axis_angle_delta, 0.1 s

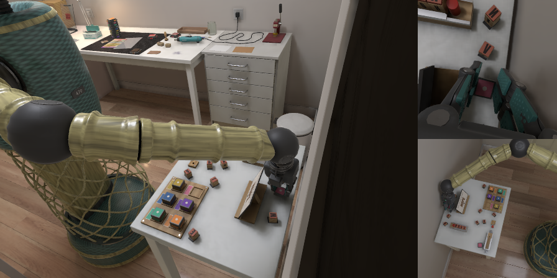R 971 -55 803, 7 30 -95, 98 -22 0, 31. Base. Camera 991 -583 1427, -33 70 -64, 93 35 -10

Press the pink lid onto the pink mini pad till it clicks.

position: -0.3 1.7 3.5; gripper: 1.9
base: 0.0 0.0 0.0
